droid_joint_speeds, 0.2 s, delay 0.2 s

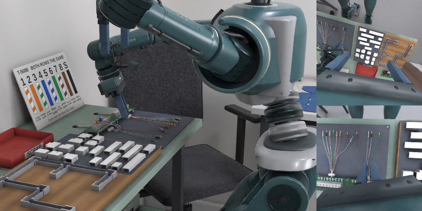R joints 85 8 -93 76 -77 97 -127, 419 0 875, -34 -7 -94, -25 97 2, 11. L joints 132 50 -98 113 -56 101 -116, 353 200 1126, 0 0 -100, 0 100 0, 110. Torso joints 349. Base. Camera -212 1418 1376, 33 -90 -29, -94 -35 1

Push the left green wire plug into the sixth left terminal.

[-0.22, -0.14, 0.03, -0.41, 0.35, 0.21, 0.17, 0.91, 0.00, 0.00, 0.00, 0.00, 0.00, 0.00, 0.00, 0.00, 0.000, 0.000, 0.000, 0.00]
